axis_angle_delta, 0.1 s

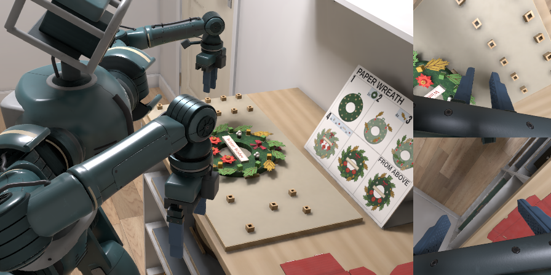R 363 -235 1150, 0 0 -100, 0 100 0, 110. L 133 660 983, -1 0 -100, 23 97 0, 26. Base. Camera 606 -987 1778, -24 83 -50, 95 30 3

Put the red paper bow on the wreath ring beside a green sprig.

done
